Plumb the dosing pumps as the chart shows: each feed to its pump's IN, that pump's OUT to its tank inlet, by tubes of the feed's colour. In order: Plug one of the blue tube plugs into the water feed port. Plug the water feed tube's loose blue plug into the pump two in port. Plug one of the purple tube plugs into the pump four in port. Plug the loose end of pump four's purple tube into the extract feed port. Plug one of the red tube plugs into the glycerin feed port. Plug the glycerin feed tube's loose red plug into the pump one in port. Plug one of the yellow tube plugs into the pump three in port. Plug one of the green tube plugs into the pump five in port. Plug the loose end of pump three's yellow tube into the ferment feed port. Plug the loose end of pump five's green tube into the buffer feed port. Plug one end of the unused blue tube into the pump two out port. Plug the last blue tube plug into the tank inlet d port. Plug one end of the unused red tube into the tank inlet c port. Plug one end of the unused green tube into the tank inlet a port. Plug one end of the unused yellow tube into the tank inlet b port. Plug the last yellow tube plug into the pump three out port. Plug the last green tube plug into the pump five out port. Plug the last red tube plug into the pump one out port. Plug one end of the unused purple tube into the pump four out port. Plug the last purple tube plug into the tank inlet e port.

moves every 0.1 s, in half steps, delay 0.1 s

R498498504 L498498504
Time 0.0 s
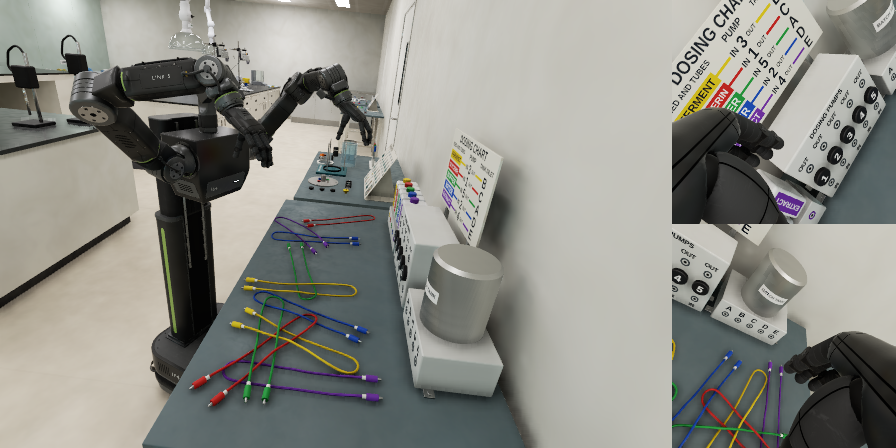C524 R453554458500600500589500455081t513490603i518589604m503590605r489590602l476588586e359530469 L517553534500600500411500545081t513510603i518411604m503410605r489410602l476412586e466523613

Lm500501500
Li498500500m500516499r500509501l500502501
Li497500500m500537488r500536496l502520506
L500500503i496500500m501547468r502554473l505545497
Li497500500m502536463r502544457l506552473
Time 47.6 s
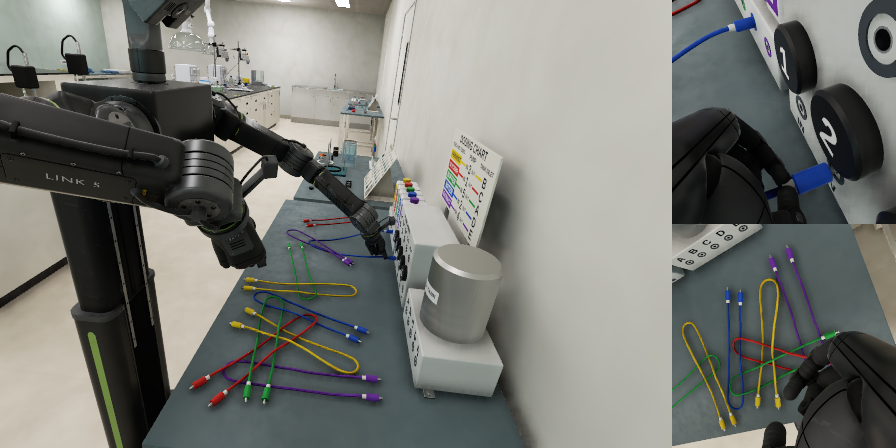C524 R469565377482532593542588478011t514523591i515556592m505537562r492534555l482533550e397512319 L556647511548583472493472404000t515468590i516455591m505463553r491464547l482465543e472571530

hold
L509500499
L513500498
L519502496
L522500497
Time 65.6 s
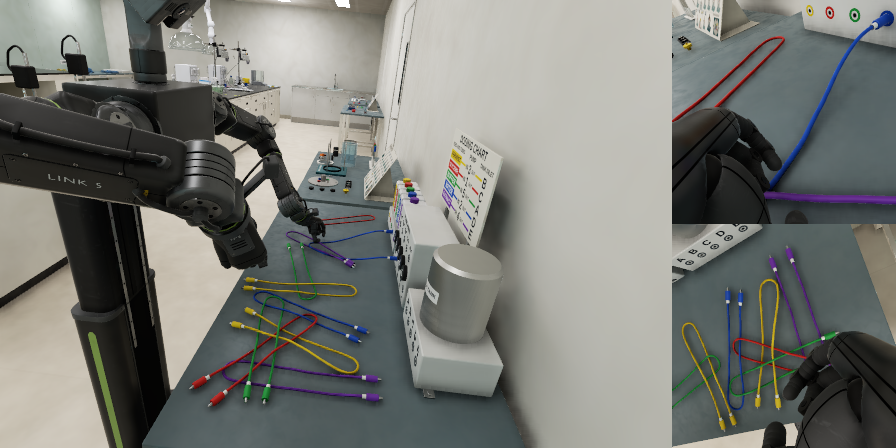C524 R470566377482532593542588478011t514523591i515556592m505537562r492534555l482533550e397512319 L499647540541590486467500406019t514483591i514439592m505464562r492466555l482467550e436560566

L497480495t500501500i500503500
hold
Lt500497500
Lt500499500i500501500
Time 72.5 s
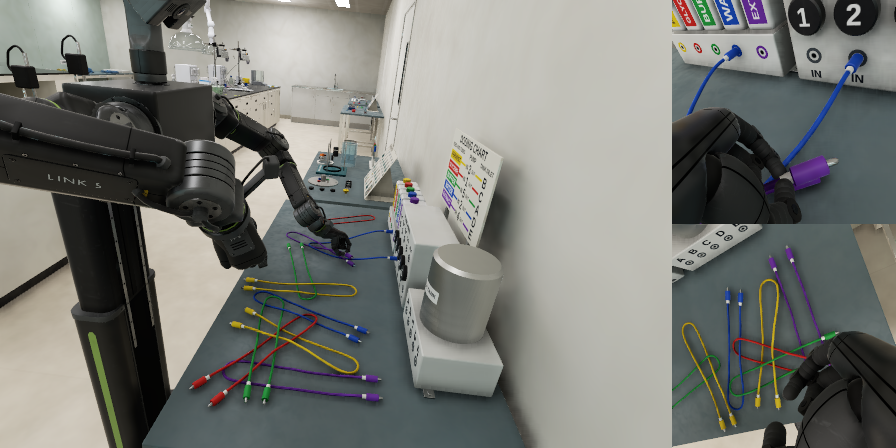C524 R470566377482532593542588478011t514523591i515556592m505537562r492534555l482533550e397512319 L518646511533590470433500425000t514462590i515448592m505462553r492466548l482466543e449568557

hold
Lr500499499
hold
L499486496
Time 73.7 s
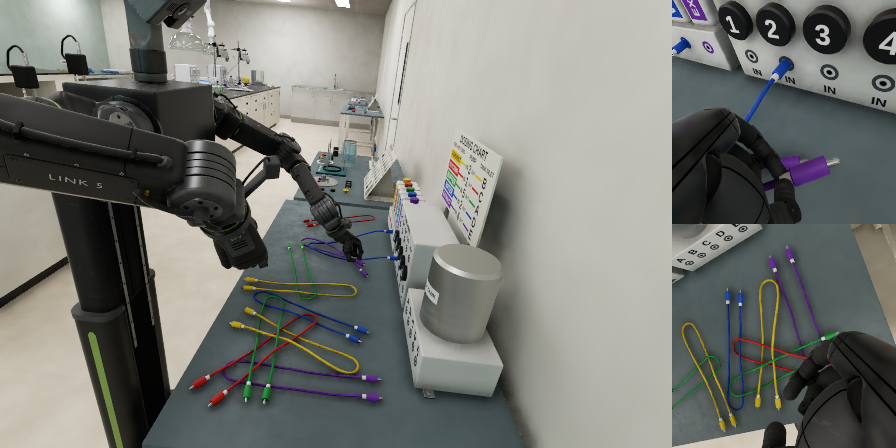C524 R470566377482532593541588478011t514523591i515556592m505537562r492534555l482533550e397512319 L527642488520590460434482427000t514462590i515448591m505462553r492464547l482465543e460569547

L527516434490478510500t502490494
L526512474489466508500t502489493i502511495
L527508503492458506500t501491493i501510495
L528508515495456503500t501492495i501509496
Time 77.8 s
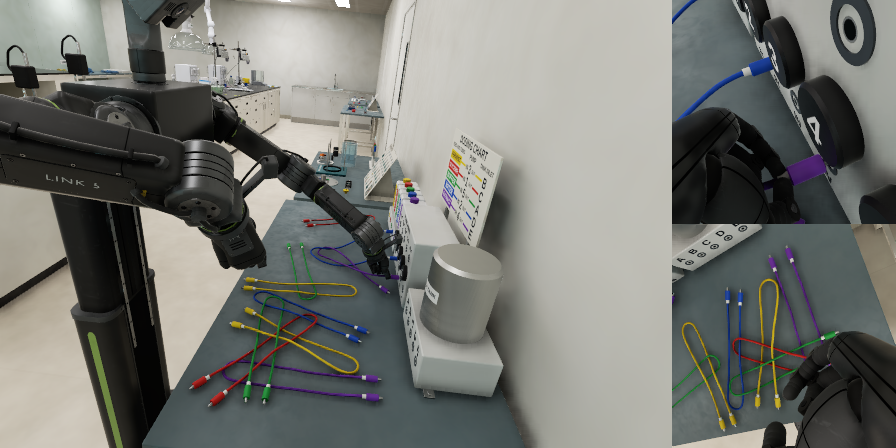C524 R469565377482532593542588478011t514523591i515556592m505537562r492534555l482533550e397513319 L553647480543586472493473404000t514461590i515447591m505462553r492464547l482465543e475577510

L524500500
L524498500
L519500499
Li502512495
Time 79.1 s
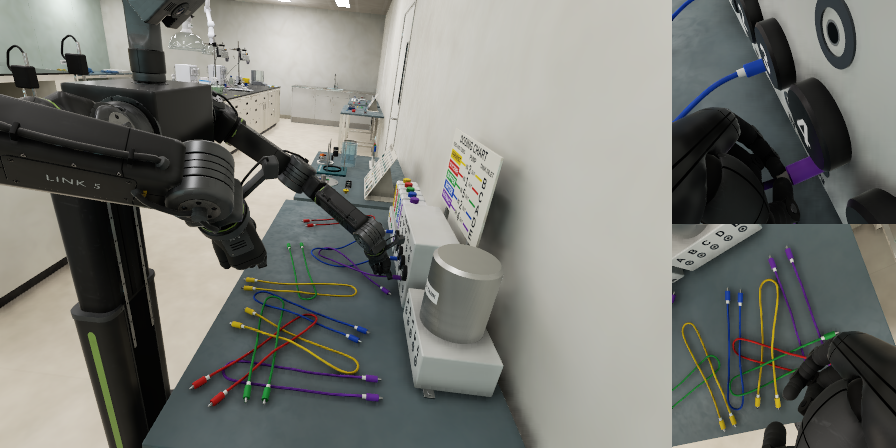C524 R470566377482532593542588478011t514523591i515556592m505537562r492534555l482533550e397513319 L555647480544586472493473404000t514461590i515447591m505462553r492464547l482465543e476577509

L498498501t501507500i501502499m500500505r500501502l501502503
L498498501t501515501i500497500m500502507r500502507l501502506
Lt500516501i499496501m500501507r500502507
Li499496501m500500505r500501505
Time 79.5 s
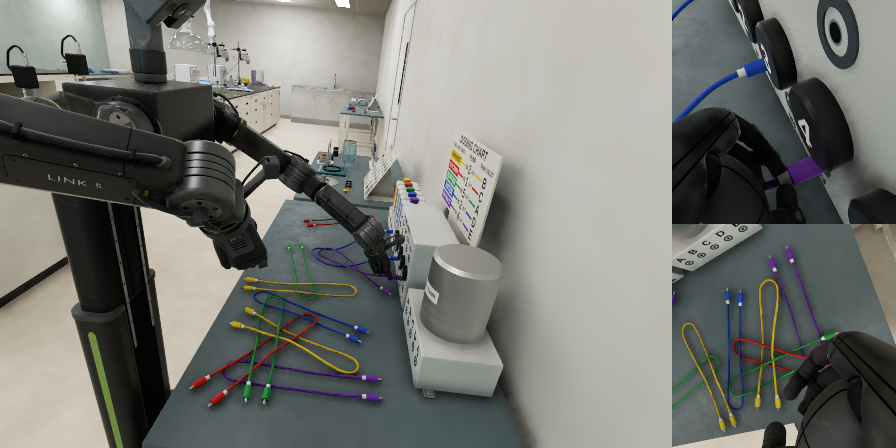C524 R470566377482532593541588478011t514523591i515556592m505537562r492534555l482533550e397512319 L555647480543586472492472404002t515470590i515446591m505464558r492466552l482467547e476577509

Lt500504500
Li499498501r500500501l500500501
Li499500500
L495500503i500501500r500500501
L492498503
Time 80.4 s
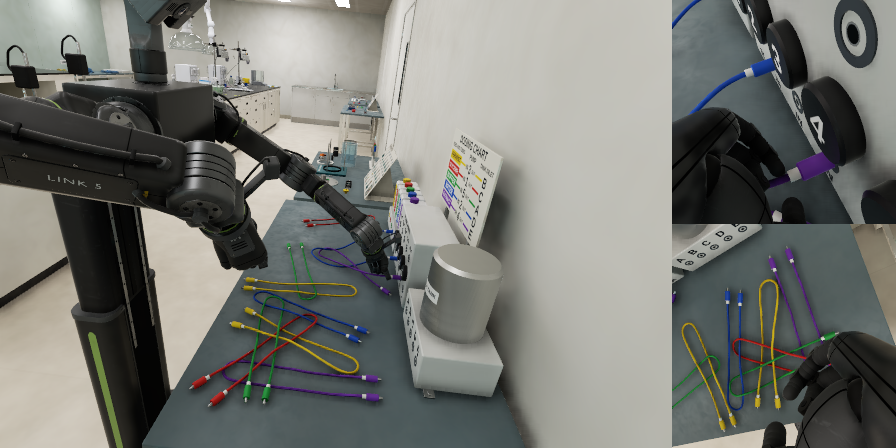C524 R470566377482532593541588478011t514523591i515556592m505537562r492534555l482533550e397512319 L552645480543586472492473404011t515477590i514444592m505463562r492466556l482467550e475577514

L421458551509536499500
L431464559509540499500
L445472561510542497500e459464598
L455478564510544497500
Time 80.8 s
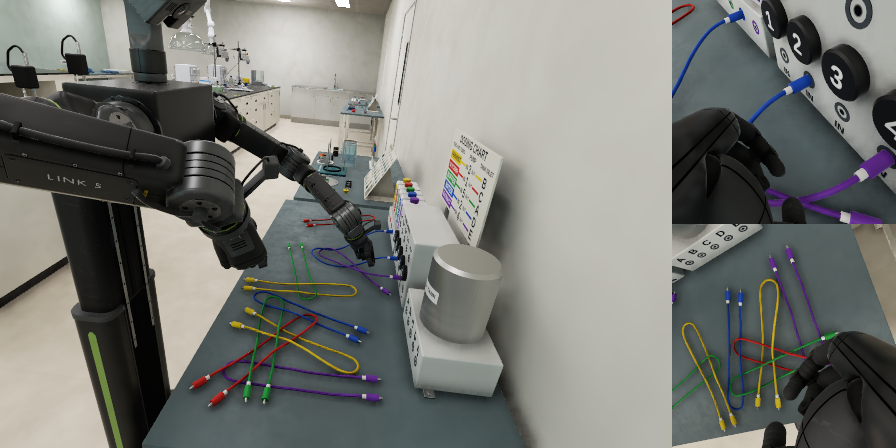C524 R470566377482532593542588478011t514523591i515556592m505537562r492534555l482533550e397512319 L539638487539587469476477406011t515477590i514444592m505463562r492466556l482467550e468574533

L462482564509544496500
L468484565509544496500
L469488566508542494500
L472490567510542493500
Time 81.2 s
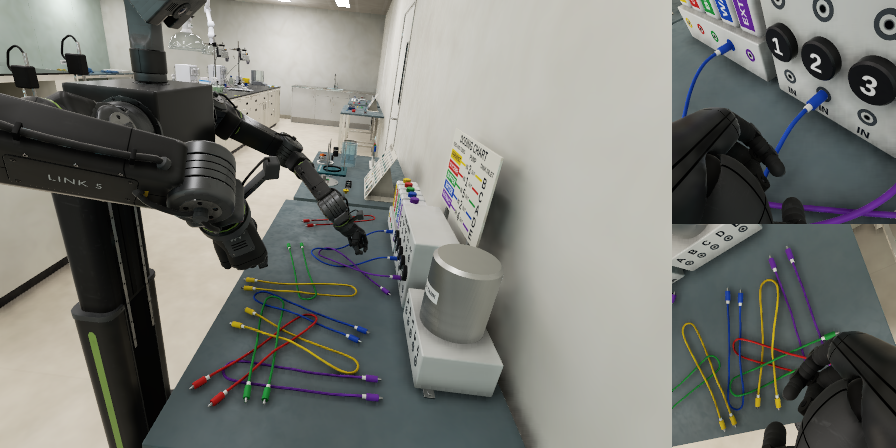C524 R470566377482532593541588478011t514523591i515556592m505537562r492534555l482533550e397512319 L532635498533588465452484414011t515477590i514444592m505463562r492466556l482467550e461568547

L472494567510542493500
L472496567510542493500
L472500567507542493500
L473504569506542491500
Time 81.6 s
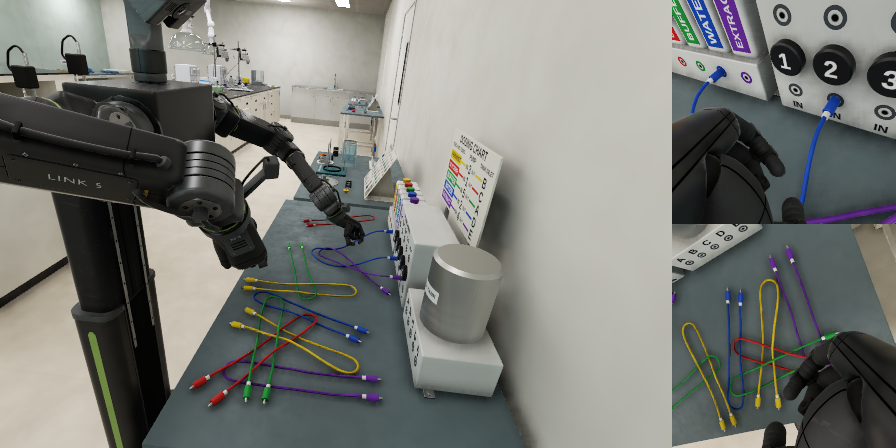C524 R470566377482532593542588478011t514523591i515556592m505537562r492534555l482533550e397512319 L527634509527589463431491428011t515477590i514444592m505463562r492466556l482467550e451562558

L472514567506542491500
L474526563506540491500
L481542546504534492500
L491552526503524493500e498512497
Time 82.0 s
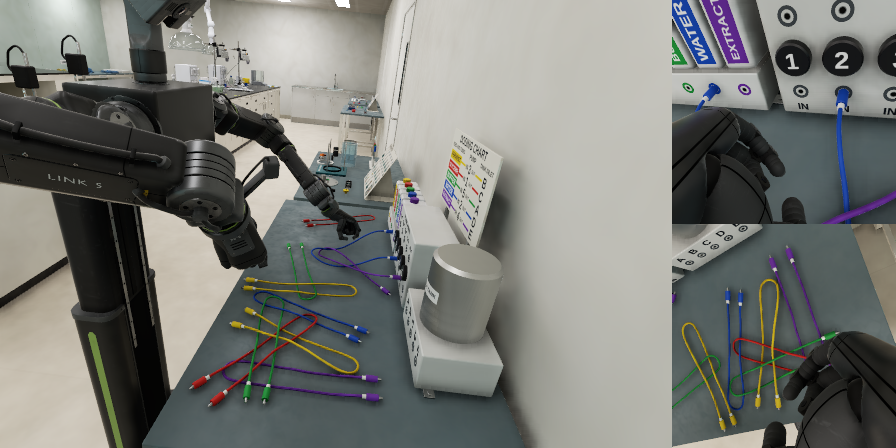C524 R470566377482532593542588478011t514523591i515556592m505537562r492534555l482533550e397512319 L523636520522589460415497447011t515477590i514444592m505463562r492466556l482467550e442557564

L497550507500514497500
L500538497
L500522493
hold
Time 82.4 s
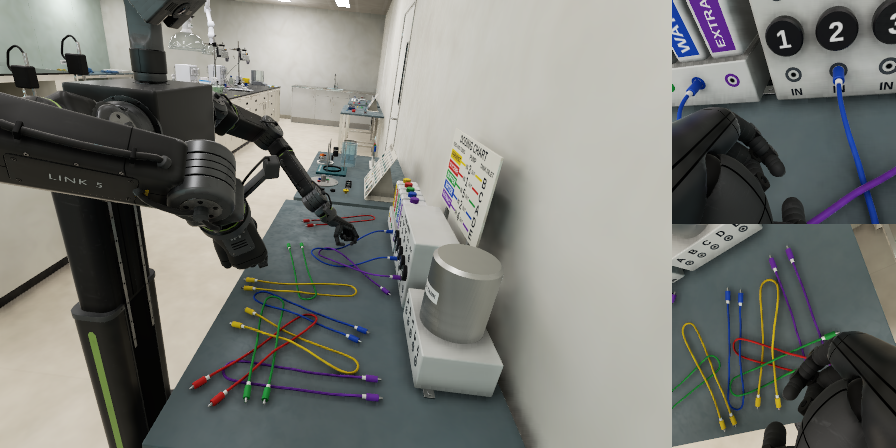C524 R470566377482532593541588478011t514523591i515556592m505537562r492534555l482533550e397512319 L522644523520589458410500457011t515477590i514444592m505463562r492466556l482467550e443559563

hold
hold
hold
hold
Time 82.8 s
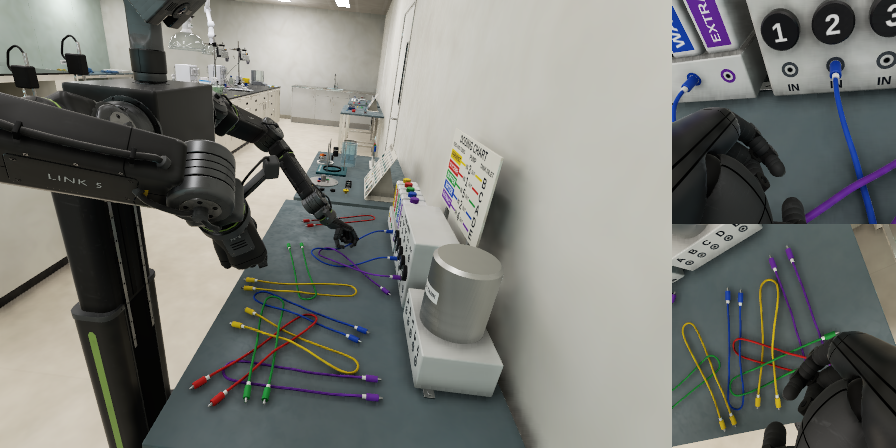C524 R470566377482532593542588478011t514523591i515556592m505537562r492534555l482533550e397512319 L522646522519589459410500457011t515477590i514444592m505463562r492466556l482467550e443560563

hold
L501508492t500503500i500497500
L504520482
L509532474
L509536471
L508538470502500499500
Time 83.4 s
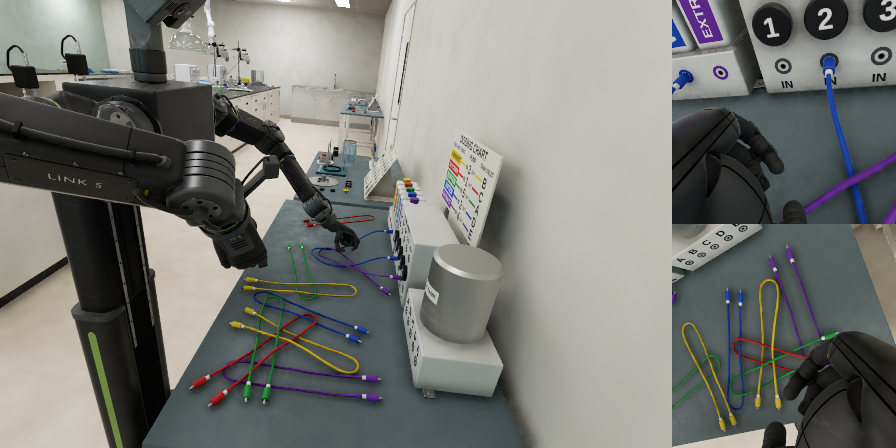C524 R470566377482532593542588478011t514523591i515556592m505537562r492534555l482533550e397512319 L523648520520589458410500457015t515479590i514441592m505463562r492466556l482467550e445563561

L506534474
L503530483
L500526493t500498500i500503500
L499520498t499497499i500504498r500500499
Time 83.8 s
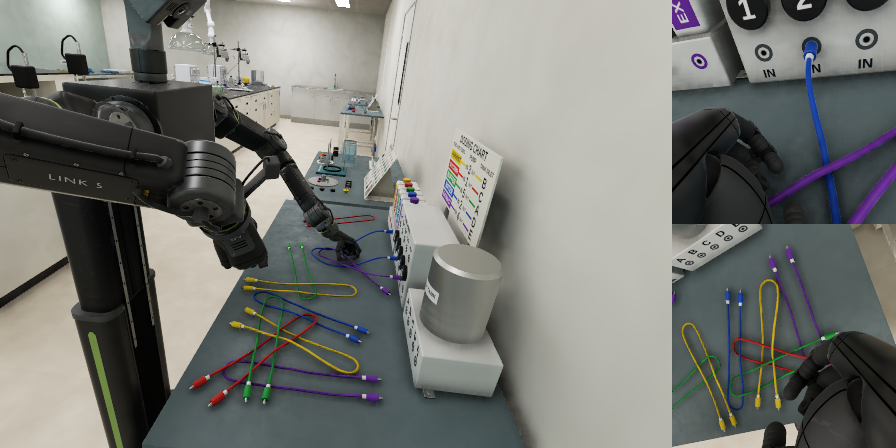C524 R470566377482532593541588478011t514523591i515556592m505537562r492534555l482533550e397512319 L524655516520589459410500457015t515480590i514441592m505463562r492466556l482467550e447569557

L498514501t500498500i500502500r499500500
Lt500497499i501503499r500500499
L498504501t500493498i501507497m500500497r500500498l500500498
Lt501489496i502511495
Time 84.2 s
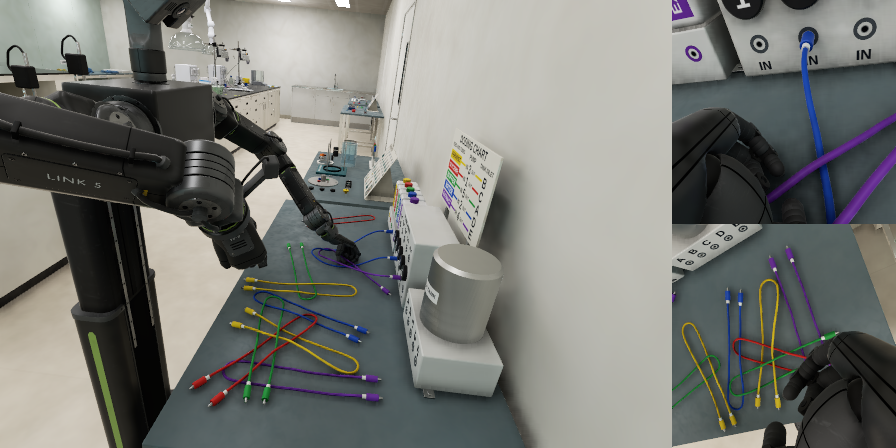C524 R469566377482532593542588478011t514523591i515556592m505537562r492534555l482533550e397512319 L524657515520589459410500457011t515477590i515444591m505463562r491466555l482467550e447571556

Lt500490497i501509496r500500497
Lt500492498i501506498m500500497l501500498
Lt500494499i500503500r500500498
Lt501494499i501503500r500500498l501499498
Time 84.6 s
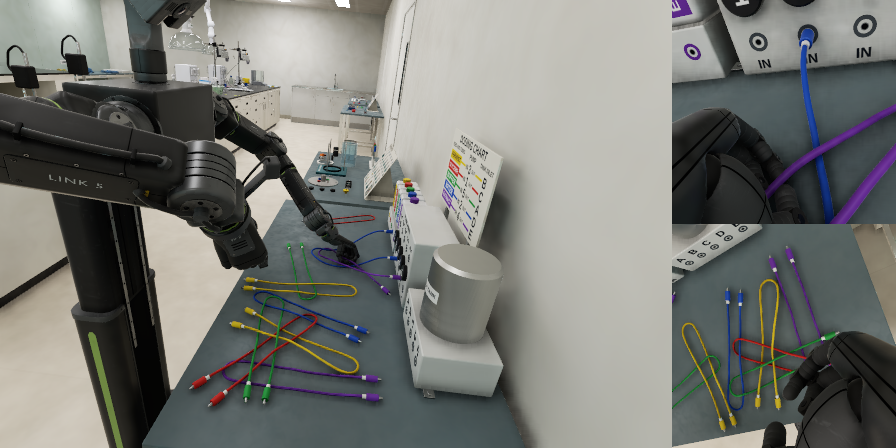C524 R470566377482532593541588478011t514523591i515556592m505537562r492534555l482533550e397512319 L524658515520589459410500457000t515468587i516454587m505463559r492466552l482467548e447571556

Lt501493499i501505500m500500497r500500498l500500498
Lt501493498i501506499r500500498l500500498
L498498501t501492498i500507498r500500498l500500498
L497492500t501491497m500500498r500500498
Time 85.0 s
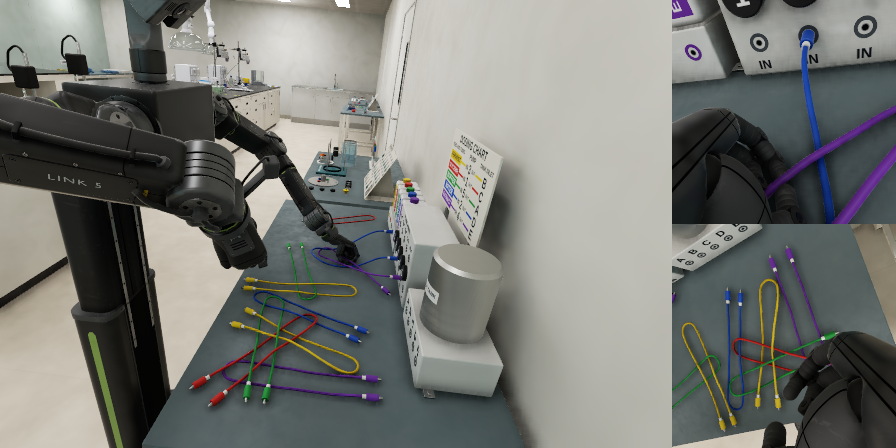C524 R470566377482532593542588478011t514523591i515556592m505537562r492534555l482533550e397512319 L524658515520589459410500457000t515468588i517454589m505462557r492466550l482467545e447571556

L497482500i501507497m500500498r500499498
L500470500t501492497i501506497m500500498l500499499
L498464501t501496499i501503499m500500498
L498464501t500497500i500502500m500500498r500499499
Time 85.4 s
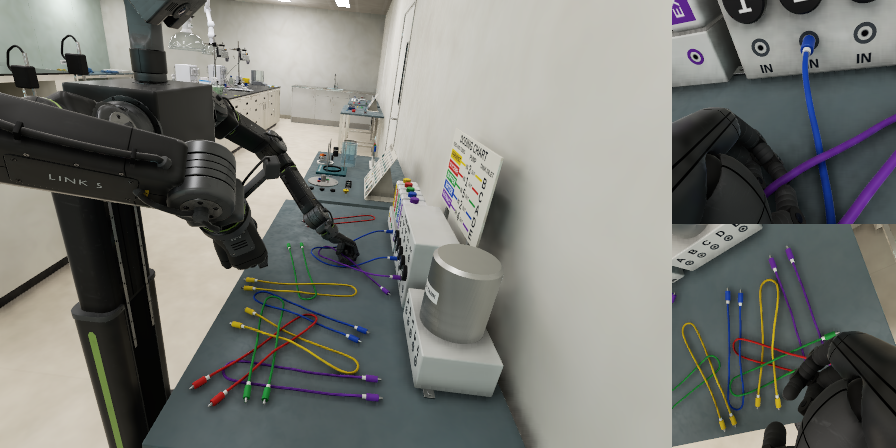C524 R470566377482532593541588478011t514523591i515556592m505537562r492534555l482533550e397512319 L524655515520589459410500457000t515468588i516454589m505462556r492465549l482466544e447569557

L497470500m500500498l500499499
L498478501i500503499
L497484500t501496499m500501499r499499499
Li501504499
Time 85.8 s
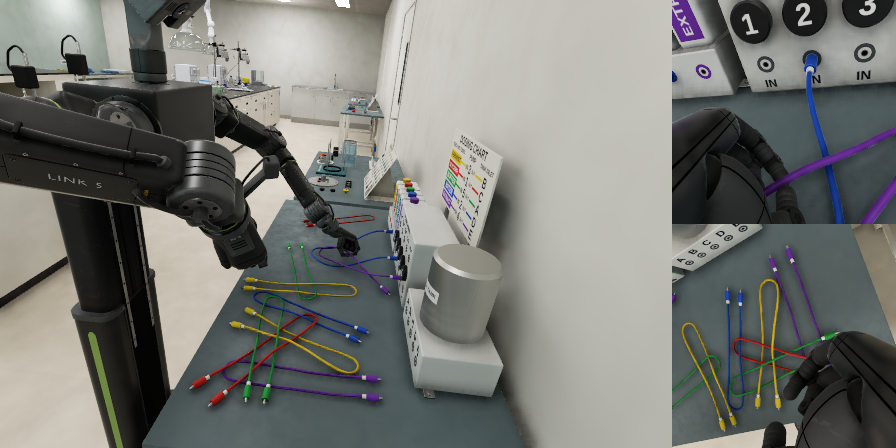C524 R470566377482532593542588478011t514523591i515556592m505537562r492534555l482533550e397512319 L524650515520589459410500457000t514468589i516454590m505462554r492465548l482465543e446566559

hold
hold
Lt501495498
L500498503
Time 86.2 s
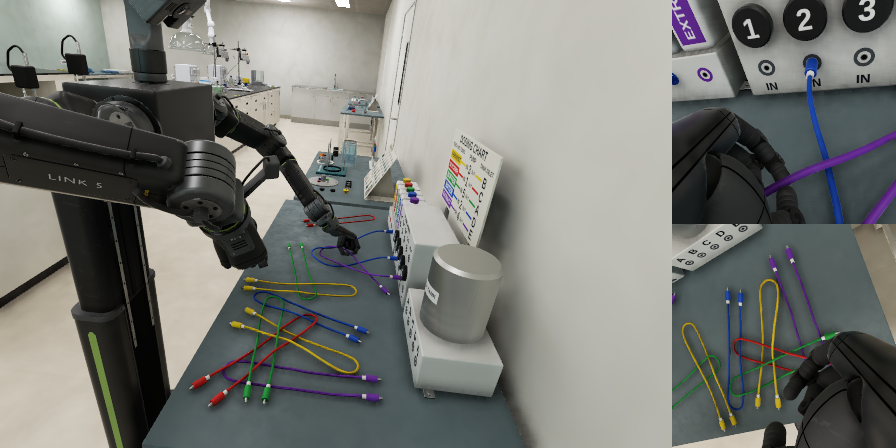C524 R470566377482532593541588478011t514523591i515556592m505537562r492534555l482533550e397512319 L524649515520589459410500457000t514468590i516454591m505462553r491464547l482465543e446565559

L497496520i500504498
L496494542
L492490572
L491488595500502500500
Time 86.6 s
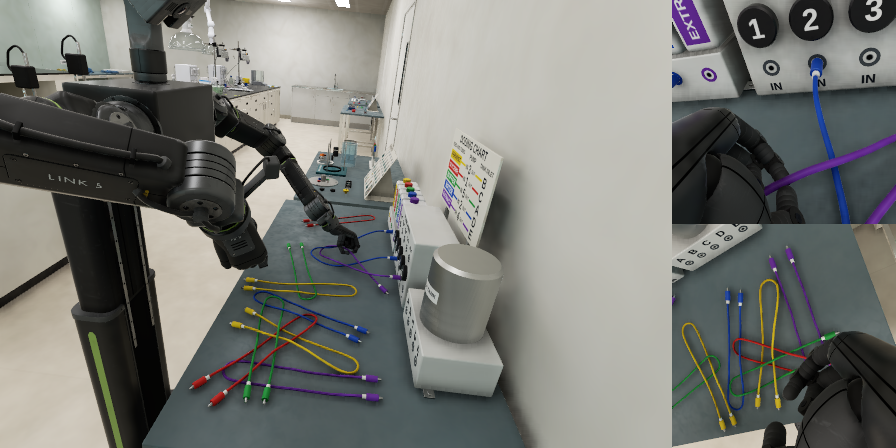C524 R470566377482532593541588478011t514523591i515556592m505537562r492534555l482533550e397512319 L524649518520589459410500457000t514468590i516454591m505462553r491464547l482465542e445564560

L490488610503504500500
L491490615504506502500
L489492616504508502500
L489492616504508502500
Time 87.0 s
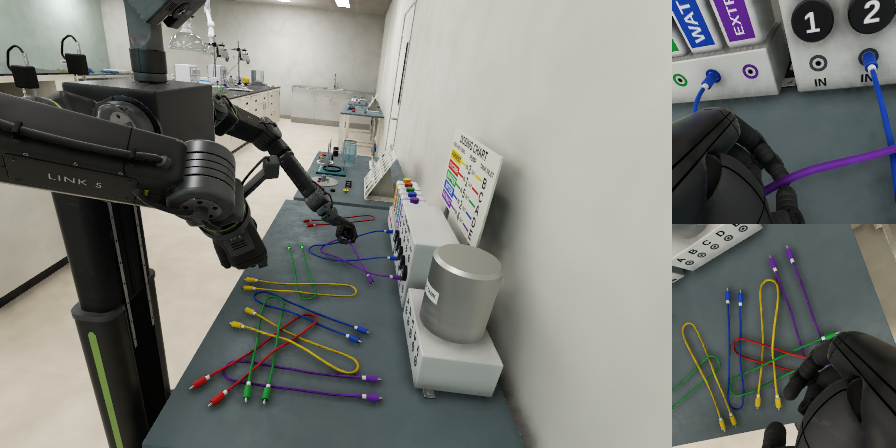C524 R470566377482532593542588478011t514523591i515556592m505537562r492534555l482533550e397512319 L523647535519590460409500459000t514468590i516454591m505462553r491464547l482465542e441559564

L489496616506508501500
L491500615507510503500i501505498
L491510615507510503500
L490520610507510503500t501493496i501506497e518520487
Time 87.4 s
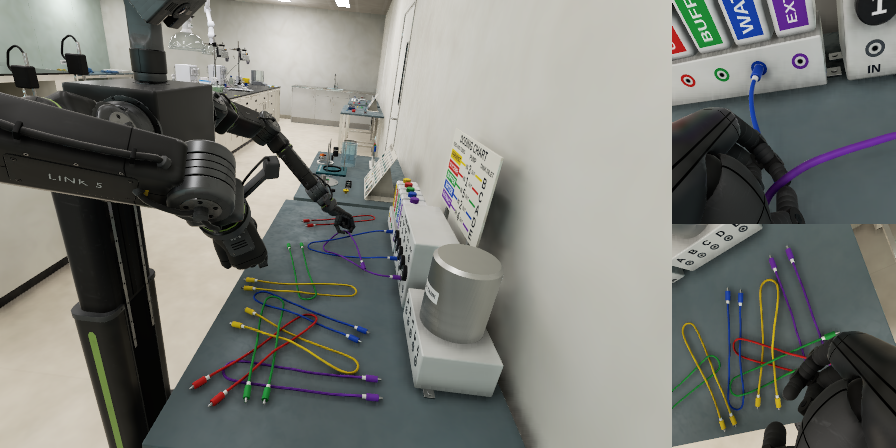C524 R470566377482532593542588478011t514523591i515556592m505537562r492534555l482533550e397512319 L521647555515591461407500464000t514468590i516454591m505462553r491464547l482465542e440555566

L492532592507510503500t502492496i501507497
L493540569507508503500t502490495i502508496
L494538543t502489494i502508496
L495532523i501508496
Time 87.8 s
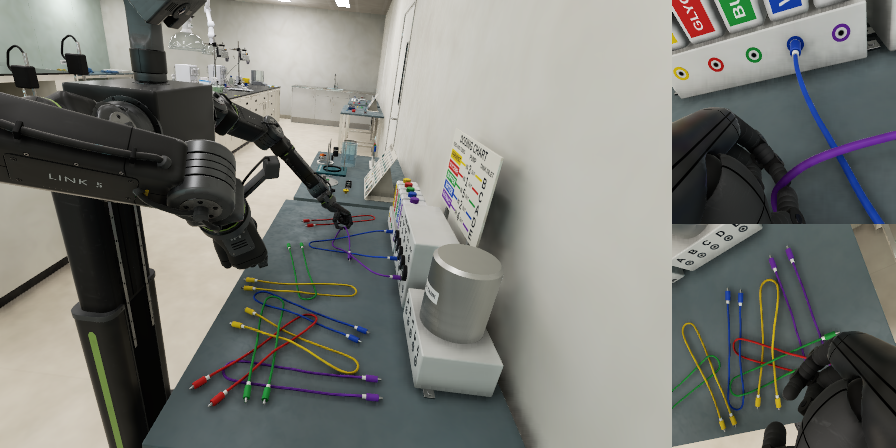C524 R470566377482532593541588478011t514523591i515556592m505537562r492534555l482533550e397512319 L520652572511592463405500470000t514468590i517455590m505462553r491464547l482465542e443560563

L496520508t500496499i497503499m500500502r500500501l500500501
L498510497t499512505i494489505m500500505r501502503l501501503
L499502491t498522506i494475507m500499506r500502507l501503505
L499498488t498525504i496471505m500501507r500501504l500501504
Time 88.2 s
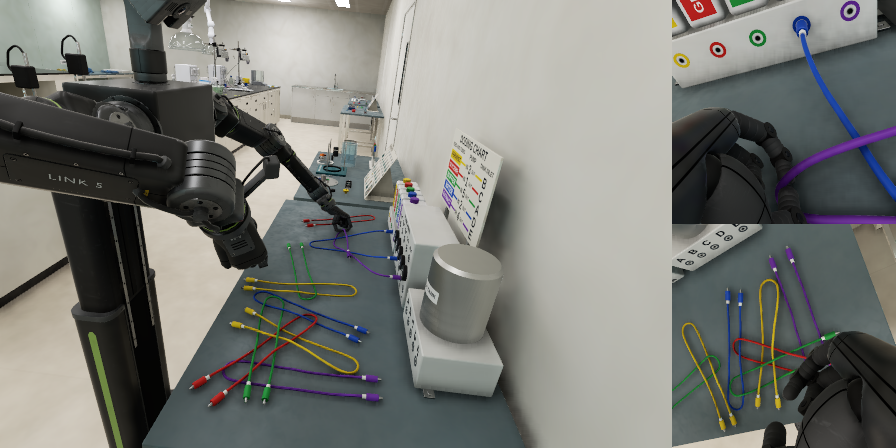C524 R470566377482532593541588478011t514523591i515556592m505537562r492534555l482533550e397512319 L520656574511593464405500470000t515470591i518453591m505463555r491465548l482465544e445565560

L497496490t497524500i495479501m500501505l500501502
L498496487t497520498i497491499r500500502l500500501
L499494488t498514498i499499500l500500501
L499492488t498508498
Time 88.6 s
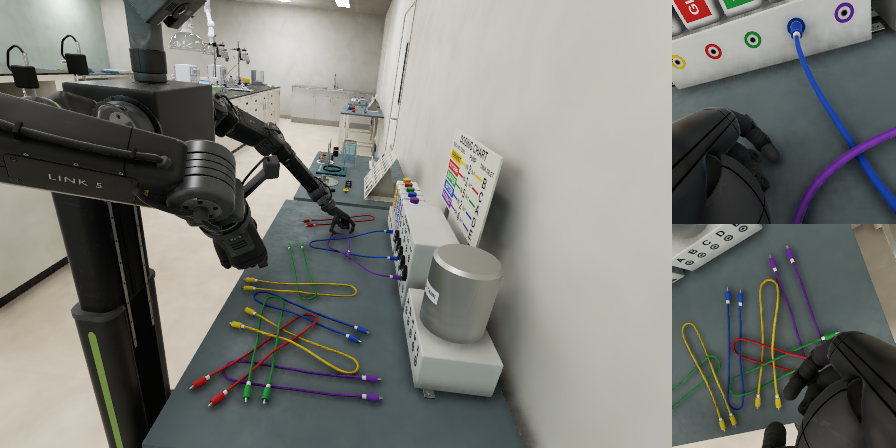C524 R470566377482532593541588478011t514523591i515556592m505537562r492534555l482533550e397512319 L520655573511593464405500470040t513497594i512425596m505464562r491466553l482467547e444564561

L499484488499500498500t499502499r500500502l500500501
L499476488497500500500t500495498i500503497l501500502
L500464486493500497500t501486497i500508495
L498456484489500495500t503480498i501512496
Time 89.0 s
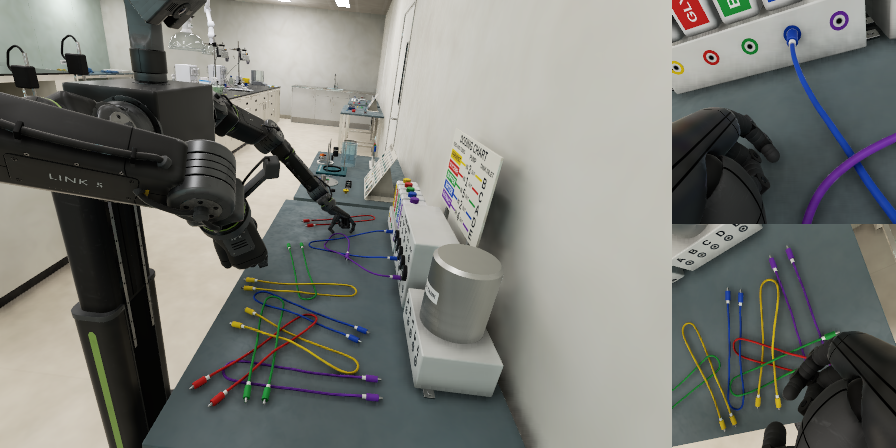C524 R470566377482532593541588478011t514523591i515556592m505537562r492534555l482533550e397512319 L520653571511593464405500470044t511502593i513427596m505464562r492466555l482467549e443561562

L498456484488500496500t502482499i501511498
L498460487488500496500i501505499
L499470491t500499500i500505500
L498478494t500501499i500503500
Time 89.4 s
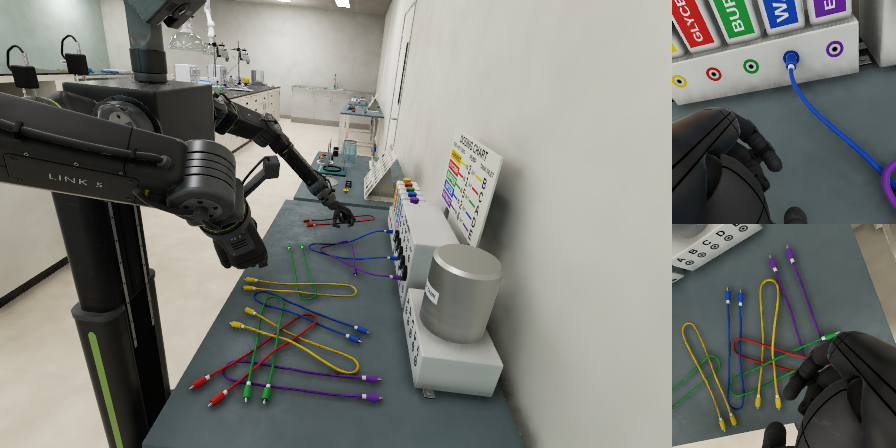C524 R470566377482532593542588478011t514523591i515556592m505537562r492534555l482533550e397512319 L520646568513590459405500470017t514481591i514439591m505464562r492466556l482467550e441556565

hold
L499492498t500498500i500501500
Lt500501500i500501500
Lt501496499i501505498m500500499r500500499l500500499
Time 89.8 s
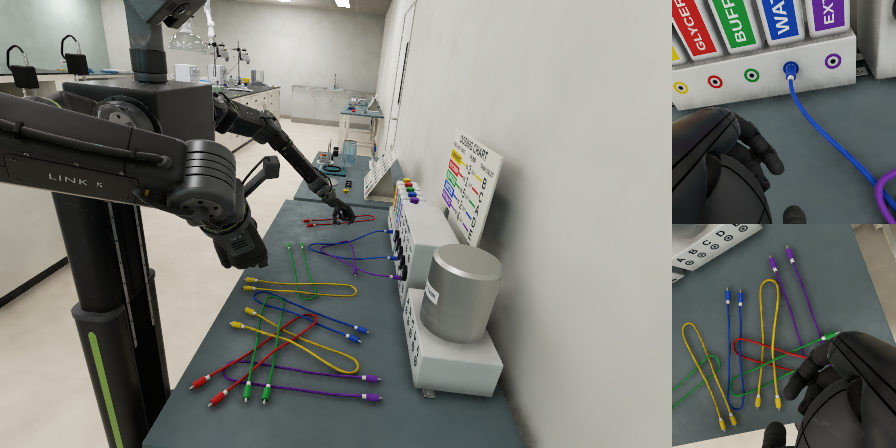C524 R470566377482532593541588478011t514523591i515556592m505537562r492534555l482533550e397512319 L520644567514589457405500470016t514482590i514442592m505464562r492466556l482467550e440554566

Lt500498500i500501500m500500501r500501500l500501500
Lt501495499i501504499m500500499r500500499l500500499
Lt500499500i499498501m500500501r500500501l500500501
Lr500499500
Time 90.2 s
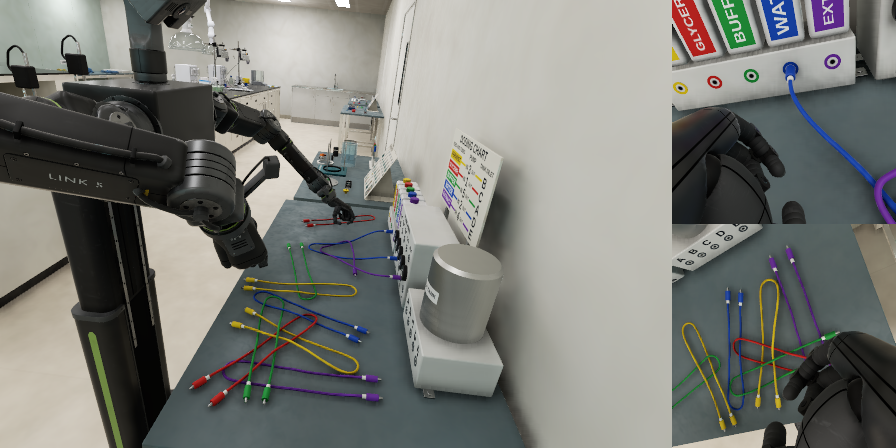C524 R470566377482532593541588478011t514523591i515556592m505537562r492534555l482533550e397512319 L520644567514589457405500470012t514479590i515445591m506464562r492467555l482467550e440554566

L499498498t500501501
hold
Li500499500
Lr500501500
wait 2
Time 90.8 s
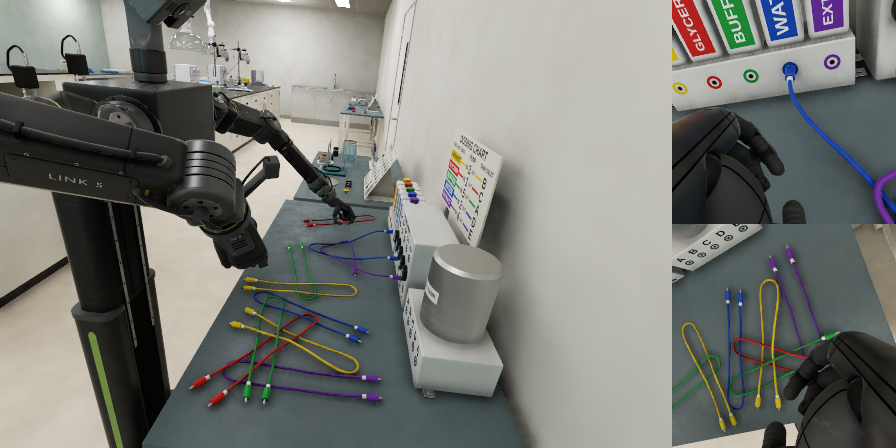C524 R470566377482532593541588478011t514523591i515556592m505537562r492534555l482533550e397512319 L520644567513589457405500470013t514478591i514443592m506464563r492466556l482467550e440554566

L500478493t500498499i500501499
L501456484500502500500t501494498i501505498m500500498r500500499l500500499
L507442458500508500500t500498499i500502499m500500499r500499500
L512444427500516500500t501495498i501505498m500500498r500499498l500500498
L518458401499522498500t500502501i500499501m500500501r500500501l501500500
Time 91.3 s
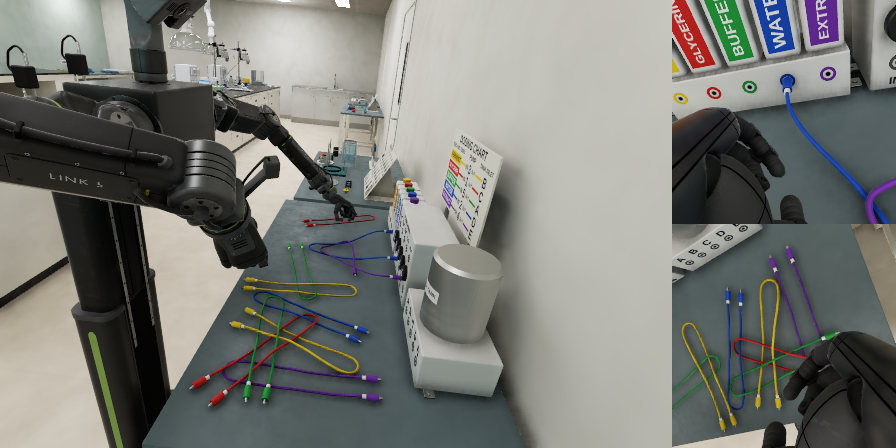C524 R470566378482532593541588478011t514523591i515556592m505537562r492534555l482533550e397512319 L521638564513589457404500471008t515475589i515446590m506464561r492466555l482467550e439550568

L522476389499524498500r500500501l500500501
L522490383500526500500i499497502
L522500383500526500500
L522508383498528501500
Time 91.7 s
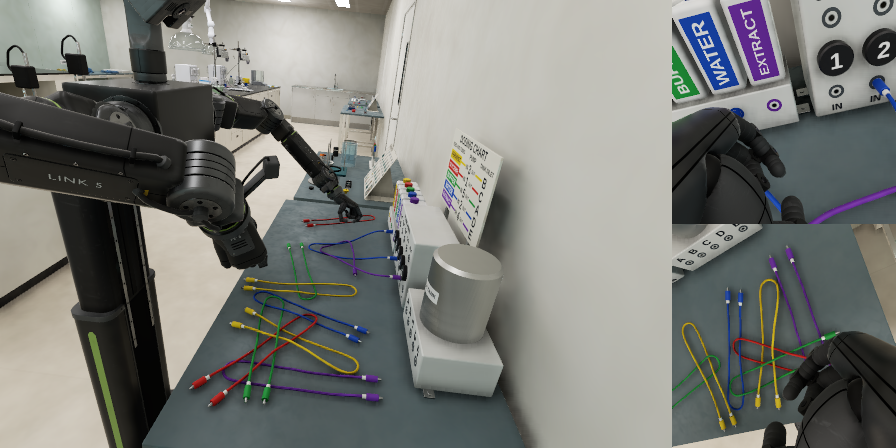C524 R470566377482532593541588478011t514523591i515556592m505537562r492534555l482533550e397512319 L525633547507589455401500484009t515476590i515445591m506464562r492466556l482467550e443545567

L522516383498528501500
L519530386500526500500
L515542394500522500500
L509552413500516500500
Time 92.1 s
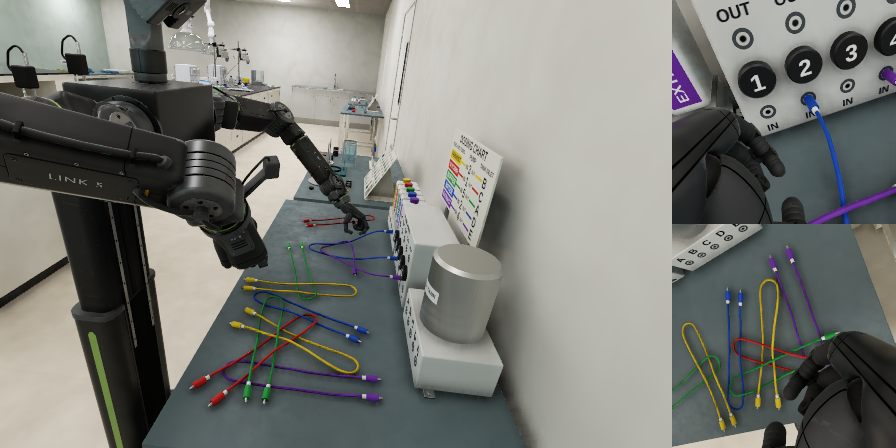C524 R470566377482532593541588478011t514523591i515556592m505537562r492534555l482533550e397512319 L529636527500589455400500500010t515477590i514444592m506464562r492466556l482467550e453547561

L505552435
L500544458499504498500
L497534475
hold
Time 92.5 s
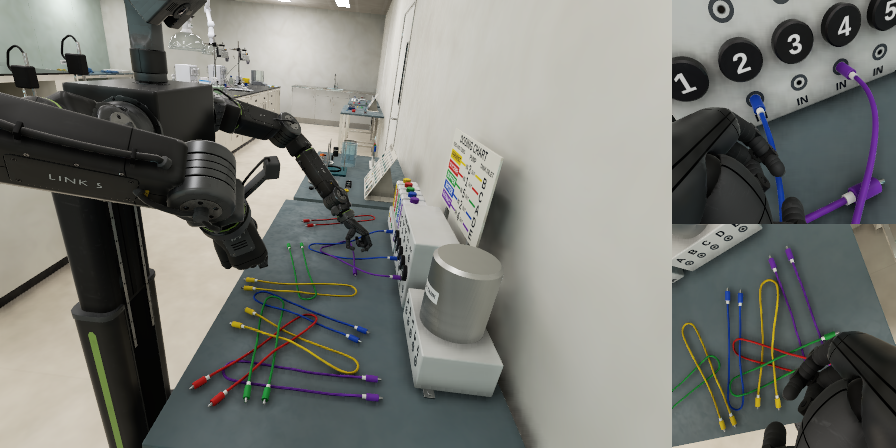C524 R470566377482532593541588478011t514523591i515556592m505537562r492534555l482533550e397512319 L530645514496589455400500508010t515477590i514444592m506464562r492466556l482467550e458555555

L498508497
hold
hold
hold
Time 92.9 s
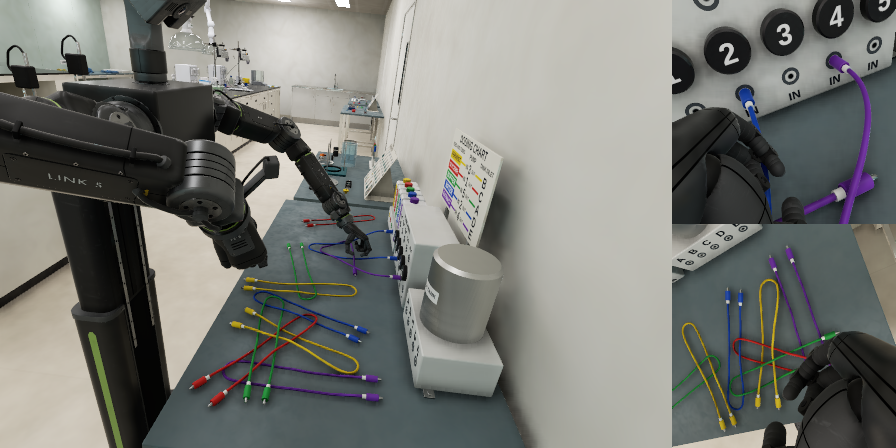C524 R470566377482532593542588478011t514523591i515556592m505537562r492534555l482533550e397512319 L530647512497589454400500508010t515477590i514444592m506464562r492466556l482467550e458558554

L497502490506498501500i500501500
L497504482512494499500
L497508478519490499500
L495512479522488499500
L494516482520488500500
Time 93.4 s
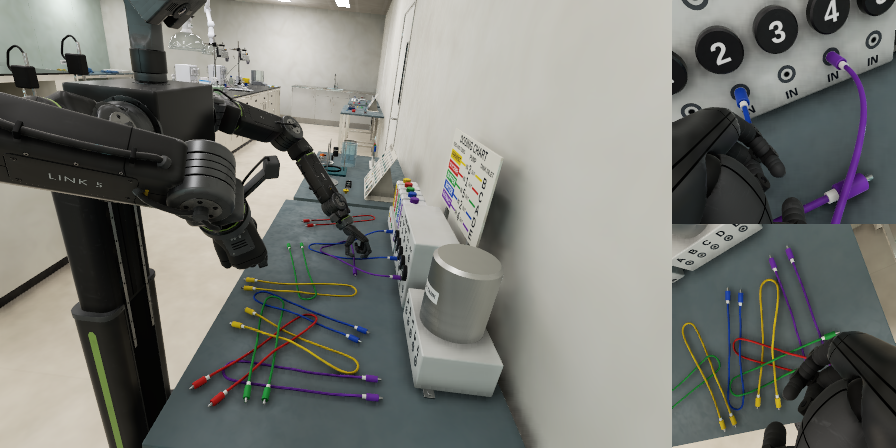C524 R470566377482532593542588478011t514523591i515556592m505537562r492534555l482533550e397512319 L530648510498591459400500505010t515477590i514445592m506464562r492466556l482467550e461556553

L497518485516490498500
L497526490e521508475
L498534497504498499500e512522479
L498530497e506522484
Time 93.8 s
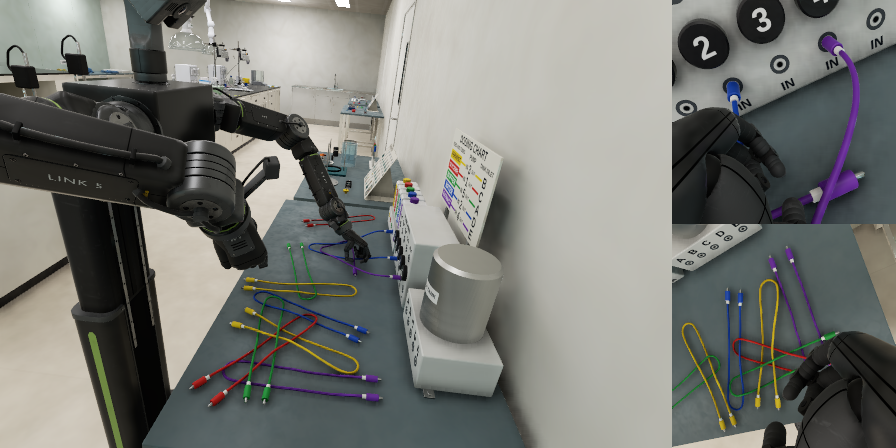C524 R470566377482532593541588478011t514523591i515556592m505537562r492534555l482533550e397512319 L530652508501595468400500499010t515477590i514445592m506464562r492466556l482467550e466554549

L498518497e503518490
L497508490
L498502484
L500500483
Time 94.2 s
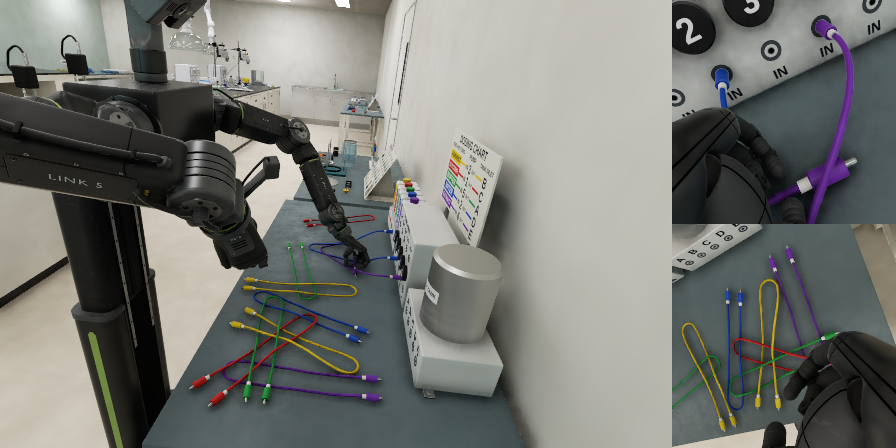C524 R470566377482532593541588478011t514523591i515556592m505537562r492534555l482533550e397512319 L530656507500595469400500499010t515477590i514445592m506464562r492466556l482467550e467557547

L500500486
L499500491r500501499
hold
hold
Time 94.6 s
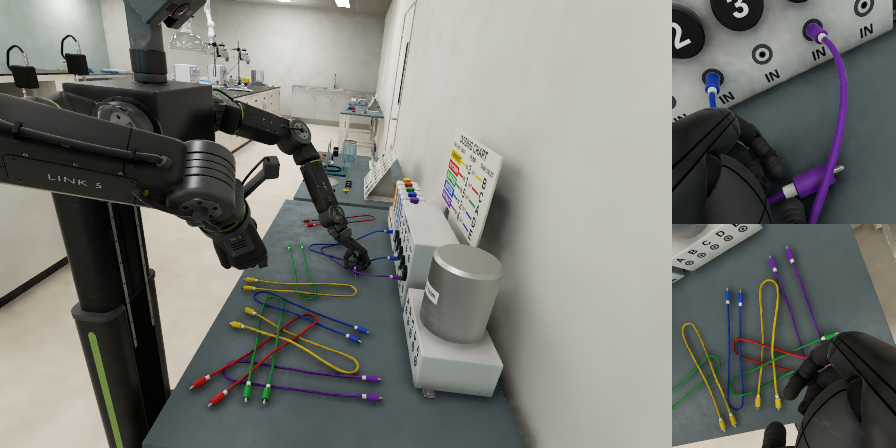C524 R470566377482532593542588478011t514523591i515556592m505537562r492534555l482533550e397512319 L530656504500595469400500499010t515477591i514445592m506464562r492466556l482467550e468557546

Lt500497500i500503500
Lt500495500i501505500r500499501
Li501505500
Li501505500
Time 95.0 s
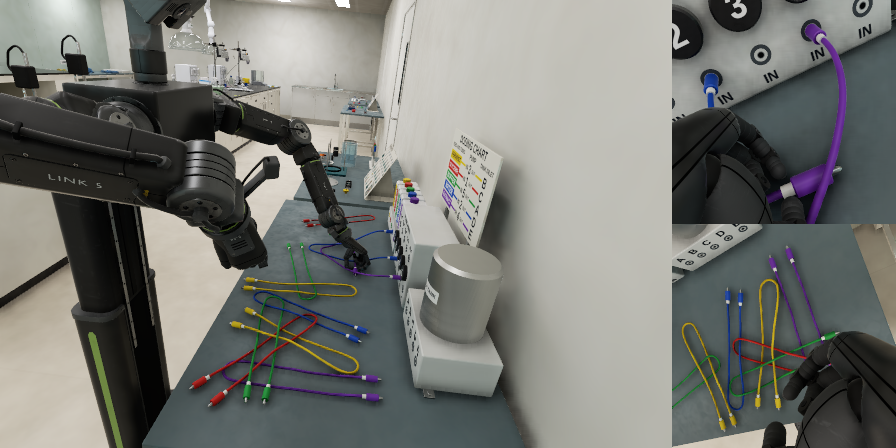C524 R470566377482532593541588478011t514523591i515556592m505537562r492534555l482533550e397512319 L530656504500595469400500499007t514475591i515447592m506464562r492467555l482467550e468557545

Lt500498500i500505500
Lt500498500i500505500
Lt500498500i500505500
Lt500496499i501505499
